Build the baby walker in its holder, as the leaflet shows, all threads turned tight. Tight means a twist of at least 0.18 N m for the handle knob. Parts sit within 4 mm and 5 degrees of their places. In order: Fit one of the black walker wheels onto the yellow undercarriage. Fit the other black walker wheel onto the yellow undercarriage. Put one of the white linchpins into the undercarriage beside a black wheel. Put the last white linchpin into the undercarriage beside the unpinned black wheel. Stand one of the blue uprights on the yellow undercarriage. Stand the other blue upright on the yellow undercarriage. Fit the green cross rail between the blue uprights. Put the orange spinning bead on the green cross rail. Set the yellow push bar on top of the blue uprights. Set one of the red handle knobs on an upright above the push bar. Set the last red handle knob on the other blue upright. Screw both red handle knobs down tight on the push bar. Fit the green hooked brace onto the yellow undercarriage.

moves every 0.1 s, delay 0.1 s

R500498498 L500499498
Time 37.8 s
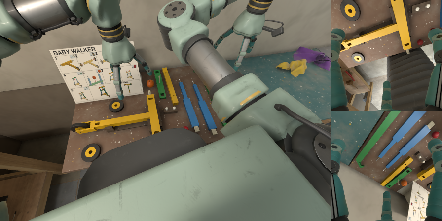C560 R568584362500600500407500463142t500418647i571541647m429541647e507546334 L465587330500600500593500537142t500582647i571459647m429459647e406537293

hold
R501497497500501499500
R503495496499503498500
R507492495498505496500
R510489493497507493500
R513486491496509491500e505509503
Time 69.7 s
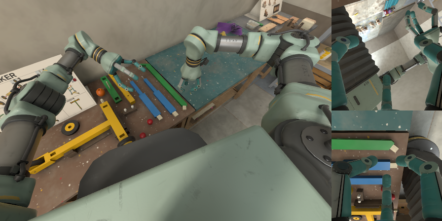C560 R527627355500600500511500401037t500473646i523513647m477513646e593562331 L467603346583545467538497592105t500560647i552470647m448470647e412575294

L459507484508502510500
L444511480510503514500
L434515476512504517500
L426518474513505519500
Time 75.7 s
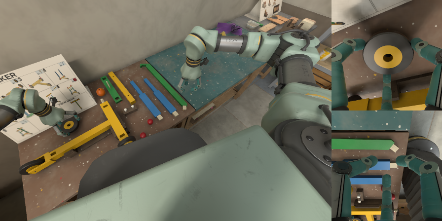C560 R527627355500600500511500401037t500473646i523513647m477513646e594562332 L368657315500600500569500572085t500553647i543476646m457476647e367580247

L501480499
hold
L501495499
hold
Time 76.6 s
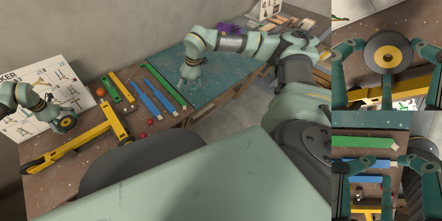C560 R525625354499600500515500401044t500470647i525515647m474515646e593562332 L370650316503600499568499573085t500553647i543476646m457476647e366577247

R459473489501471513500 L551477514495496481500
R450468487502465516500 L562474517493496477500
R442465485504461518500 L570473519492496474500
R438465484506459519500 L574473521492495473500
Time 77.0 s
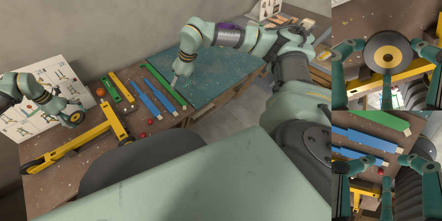C560 R512617351485599498544505411045t500469647i526515647m473515646e590560334 L387644320523597494564490576085t500553647i543476646m457476647e368576252

R436467483508458520500 L576475521491495473500
R435471482509459520500 L578476521491495473500
R435476483511461520500 L578478521490496473500
R437483484511464519500 L578478521490496473500
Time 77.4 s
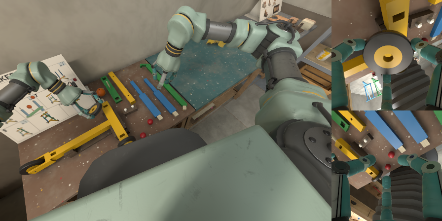C560 R491607346466594495576525440045t500469647i526515647m473515646e581559338 L412636327551585487555480581085t500553647i543476646m457476647e375578263

R443492485511470516500 L577479521490496473500
R451499487509476513500 L576480520490496474500e542522532
R463506490507484510500 L568482518491496476500
R474509493505490507500 L559484515492497480500
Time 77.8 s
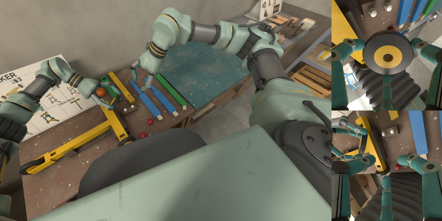C560 R472605342453588492585544472045t500469647i526515647m473515646e571562341 L437629334574565481545474586085t500553647i543476646m457476647e387583274

R484510495 L544488510494498485500
R491508497 L532490507496499489500
L518494503
R498502499500500500500 L508496500499499497500
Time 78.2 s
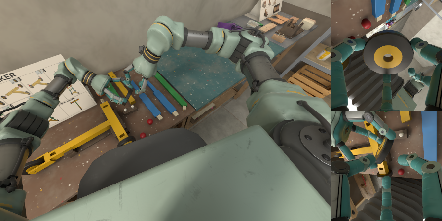C560 R466608340449586491585548479045t500469647i526515647m473515646e566566341 L452625338584550478539473588085t500553647i543476646m457476647e396588280

hold
hold
hold
hold
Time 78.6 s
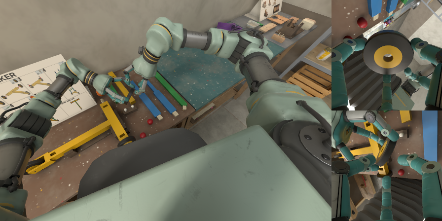C560 R466608340449586491585548479045t500469647i526515647m473515646e566566341 L453624338585548479537473589085t500553647i543476646m457476647e397589280

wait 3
R501499499
hold
hold
R499501498
R497504498
R494510497
R491514497
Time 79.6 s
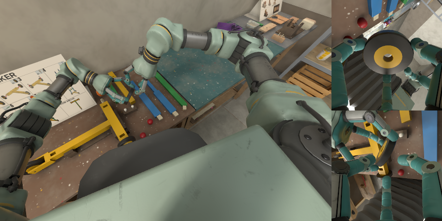C560 R466609340449586491585548479045t500469647i526515647m473515646e565567341 L453624338585548479538473589085t500553647i543476646m457476647e397589280

R489518496499500500500
R488520496
R489517496
R492513497
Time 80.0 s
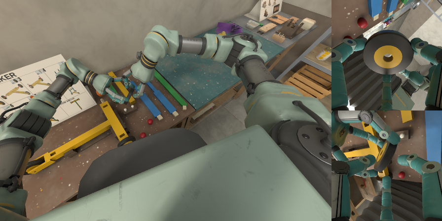C560 R463614340449586490585548478045t500469647i526515647m473515646e563570341 L453624338585548479538473589085t500553647i543476646m457476647e397589280

R495507497
hold
hold
hold
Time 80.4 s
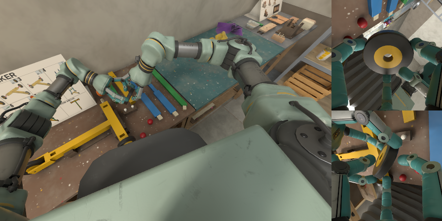C560 R460618339449586490585548478045t500469647i526515647m473515646e561572341 L453624338585548479538473589085t500553647i543476646m457476647e397589280

Rt500504500i496497500m503498500
Rt500512500i490494500m510494500
Rt500512500i489494500
Rt500512500i489494500m510494500
Rt500502500i495497500m504498500
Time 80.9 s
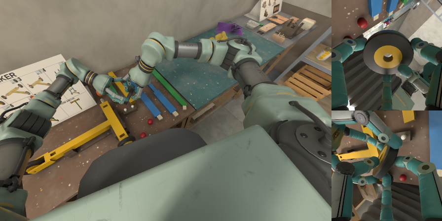C560 R460618339449586490585548478028t500479647i519511647m480511647e561572341 L453624338585548479538473589085t500553647i543476646m457476647e397589280

Rt500499500i500499500m505497500
Rt500504498i497497498m503498498
Rt500509497i493495496m506496497
Rt500513495i489492494m508494495
Ri490492494m508493495
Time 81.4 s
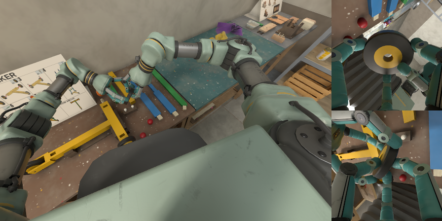C560 R460618339449586490585548478019t500481647i514509647m486509646e561572341 L453624338585548479538473589085t500553647i543476646m457476647e397589280

Ri493492495m506493496
Ri495492497
Ri496492497m503493497
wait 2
Rt500506498i498496499m502496499
Rt500501500i499500500m501500500
Rt500499500i501501500m499501500
Rt500497500i503501500m497501500
Rt500496500i504501500m496501500
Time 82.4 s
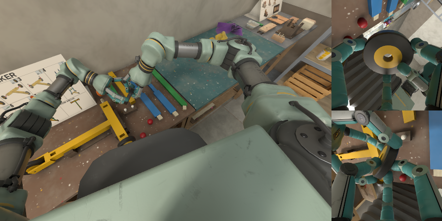C560 R460618339449585490585548478017t500480648i510510646m488510645e561572341 L453624338585548479538473589085t500553647i543476646m457476647e397589280

Rt500493499i510504500m492503500
Rt500491499i513506501m489505501
Ri511505501m490504501
Ri507502501m493503501
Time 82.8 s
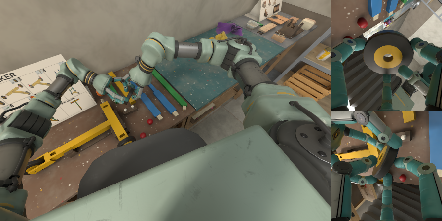C560 R460618339449586490585548478036t500471647i521514646m479513646e561572341 L453624338585548479538473589085t500553647i543476646m457476647e397589280

Rt500499500i504501500
R501497499i502500500
R503494499m499500500
R506490500
R509484500
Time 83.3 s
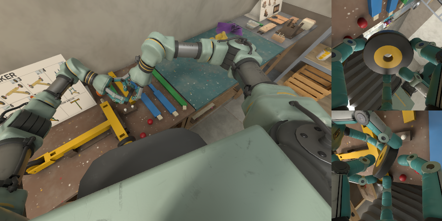C560 R461618339449586490585548478045t500469647i526515647m474515646e561572341 L453624338585548479538473589085t500553647i543476646m457476647e397589280

R511481501
R512478501
R511480501
R509483501
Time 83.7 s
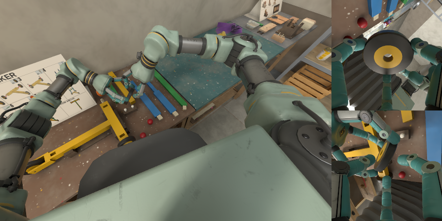C560 R464613340449586490585548478045t500469647i526515647m474515646e564569341 L453624338585548479538473589085t500553647i543476646m457476647e397589280

R506489499
R504493499
hold
hold
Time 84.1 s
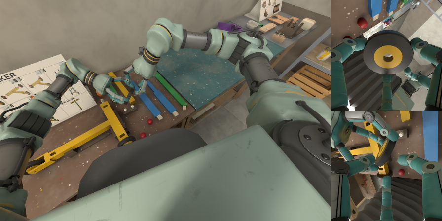C560 R466609340449586490585548478045t500469647i526515647m474515646e566567341 L453624338585548479538473589085t500553647i543476646m457476647e397589280

hold
hold
R498501499
R496504498501500501500
R493510497
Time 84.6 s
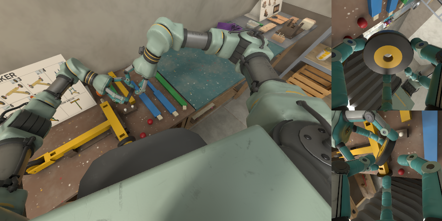C560 R466608340449585490585548478045t500469647i526515647m474515646e566566341 L453624338585548479538473589085t500553647i543476646m457476647e397589280

R490515497
R488519496
R487520496
R489517497
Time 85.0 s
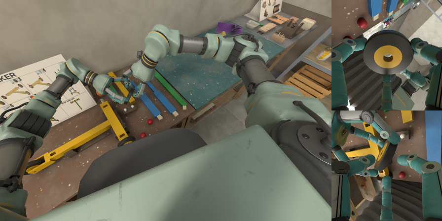C560 R463613340448585491585549479045t500469647i526515647m474515646e564569341 L453624338585548479538473589085t500553647i543476646m457476647e397589280

R492513498
R495507498
hold
hold
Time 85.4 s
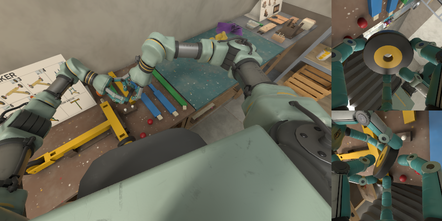C560 R460618339448585491585549479045t500469647i526515647m474515646e561573341 L453624338585548479538473589085t500553647i543476646m457476647e397589280

hold
Rt500505500i496498500m503498500
Rt500512500i489494500m510494500
Rt500512500
Rt500512500i490494500m510494500
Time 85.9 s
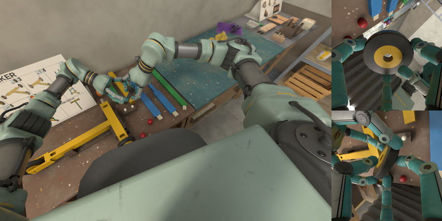C560 R460618339448585491585549479031t500477647i520512647m479512647e561573341 L453624338585548479538473589085t500553647i543476646m457476647e397589280

Rt500503499i496497498m503498499
Rt500504497i494495496m506496496
Rt500508495i491493494m509494494
Ri493494496m507494496
Rt500509496
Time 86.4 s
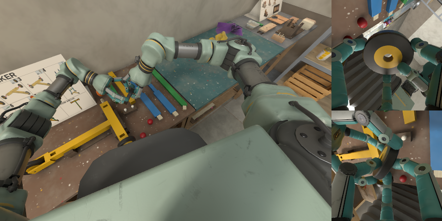C560 R460618339448585491585549479018t500481646i513509645m486509645e561573341 L453624338585548479537473589085t500553647i543476646m457476646e397589280

Rt500510496i496494497m503494498
Rm502494498
Ri497493497
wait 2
Lt500496500i493503499m507504499
Rt500509496i498492498m501493498 Lt500501500i500500501m500500501
Lt500502500i501499500m499499500
Lt500503500i502499500m498499500
Lt500503500i503498500m497498500
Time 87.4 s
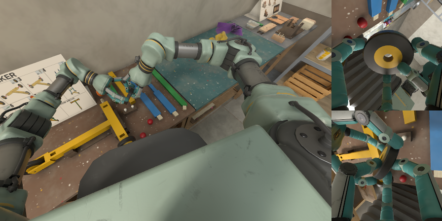C560 R460618339448585491585549479016t500481646i512508645m488509644e561573341 L453624338585548479537473589088t500555646i544475647m456475647e397589280

Lt500507500i508495500m492495500
Rt500509496i494495496m506496497 Lt500504500
hold
hold
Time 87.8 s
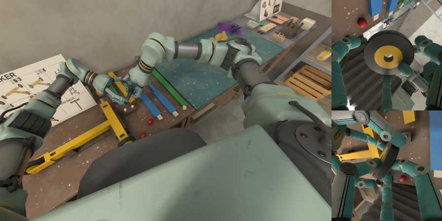C560 R460618339448585491585549479016t500481646i511509644m488509644e561573341 L453624338585548479538473589103t500561647i551471647m449471647e397589280

hold
hold
Rm502495498
R501499498 L500498499
R502499498 L497496500
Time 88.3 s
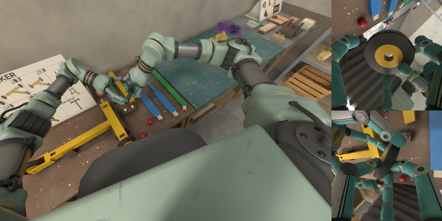C560 R460618339448585491585549479014t500481646i510509644m490509644e561573341 L453624338585548479538473589104t500561647i552470647m448470647e397589280

R503499498m503495498 L493494501
R505497498 L488491501
R505495497 L481486502501500501500
R506492497 L475480501501500504500
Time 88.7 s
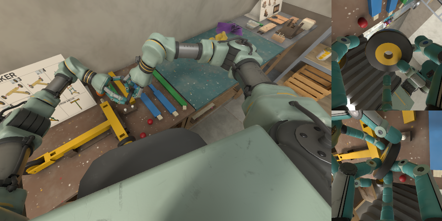C560 R461618339448585491585549479014t500481646i510509644m490509644e561573341 L451623339585548479538473589104t500561647i552470647m448470647e397587281

R505491497 L469471499502500509500
R504489498 L464462494504500515500
R502490498 L461452488506500522500
L459443480508500529500
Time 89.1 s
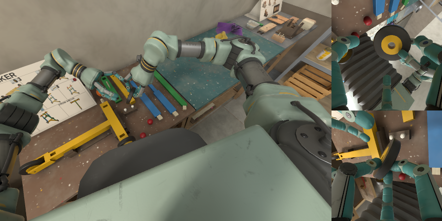C560 R462616339448585491585549479014t500481646i510509644m490509644e563572341 L442616340581555480539475588104t500561647i552470647m448470647e392580280

L459438471509500535500
R501498499 L459436463509500538500e464439473
L461439456509500540500
L462445450509500540500
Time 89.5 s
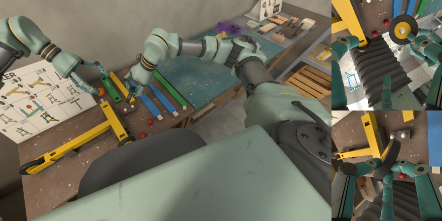C560 R463614339448585491585549479014t500481646i510509644m490509644e563571341 L428598333557581486547481586104t500561647i552470647m448470647e379563272

L465454448509500537500
L469464450508500533500
L475474458506501526500
L481484468504501520500
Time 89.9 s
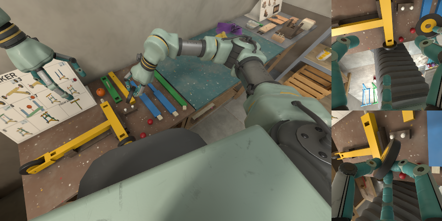C560 R463615339448585491585549479014t500481646i510509644m490509644e563571341 L415583317519598496552493585104t500561647i552470647m448470647e370545261

L488491479502500513500
L494495489501500507500
hold
hold
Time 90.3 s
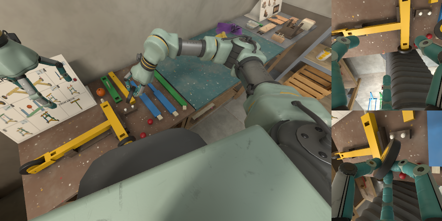C560 R463615339448585491585549479014t500481646i510509644m490509644e563571341 L409579309500600500553500585104t500561647i552470647m448470647e368538255

hold
hold
B500500505
B500500513
B500500524
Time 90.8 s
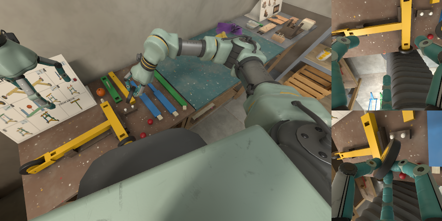C560 R463615339448585491585549479014t500481646i510509644m490509644e563571341 L409579309500600500553500585104t500561647i552470647m448470647e368538255

B500500534
B500500544
B500500553
B500500561
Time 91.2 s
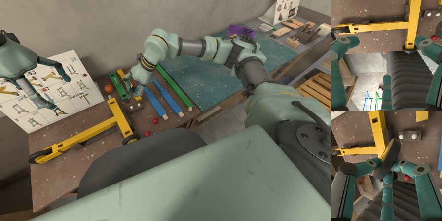C560 R463615339448585491584549479014t500481646i510509644m490509644e563571341 L409579309500600500553500585104t500561647i552470647m448470647e367538255

B500500568
B501500574
B501500580
B500500584
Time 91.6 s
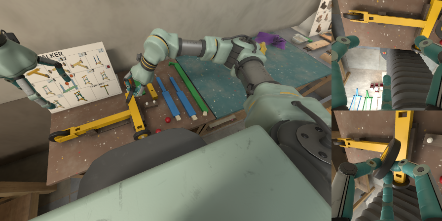C560 R463615339448585491585549479014t500481646i510509644m490509644e563571341 L409579309500600500553500585104t500561647i552470647m448470647e368538255

B500500587
B500500588
B500500589
L501499499 B500500588
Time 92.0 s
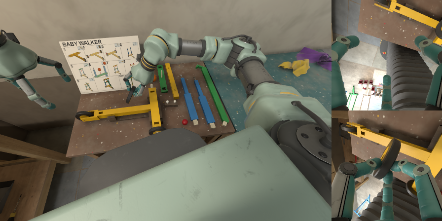C560 R463615339448585491585549479014t500481646i510509644m490509644e563571341 L409579309500600500553500585104t500561647i552470647m448470647e368538255

B500500586
B500500583
B500500578
B501500572
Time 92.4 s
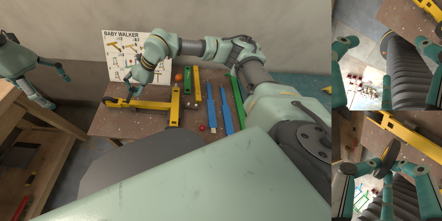C560 R463615339448585491585549479014t500481646i510509644m490509644e563571341 L409579309500600500553500585104t500561647i552470647m448470647e368538255

B500500565
B500500558
B500500550
B501500541
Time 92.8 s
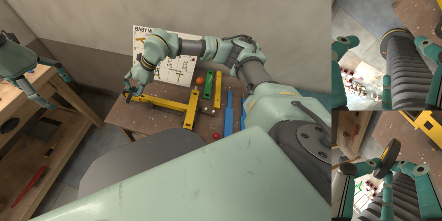C560 R463615339449585491585549479014t500481646i510509644m490509644e563571341 L409579309500600500553500585104t500561647i552470647m448470647e368538255

B500500531
B500500520
B500500510
hold
